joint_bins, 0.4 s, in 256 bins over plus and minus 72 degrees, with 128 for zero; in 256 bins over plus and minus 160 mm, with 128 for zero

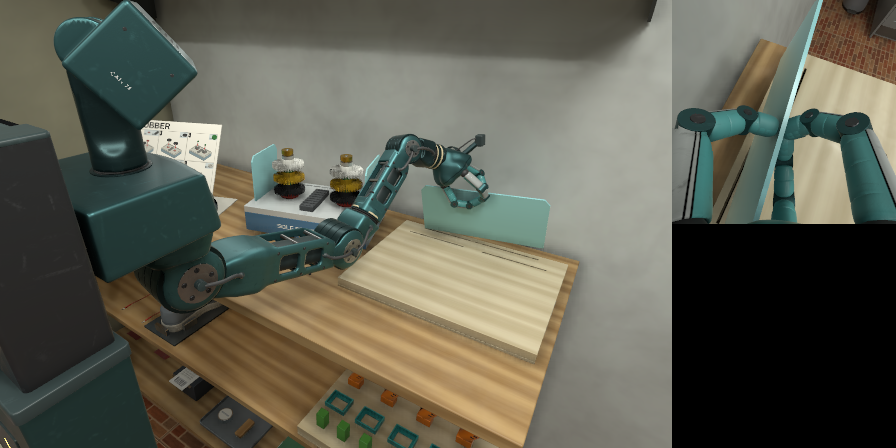R joints 10 69 65 -25 -65 154, 737 -259 962, 24 -70 -67, -94 -1 -33, 2, tips 0 -14 135, 4 3 136, -7 4 136. Torso joints 391. Base. Camera -215 -488 1366, 73 51 -45, 57 -82 0

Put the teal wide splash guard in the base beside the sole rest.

128 129 128 128 128 128 4 128 128 128 128 128 128 128 128 128 128 128 128 128
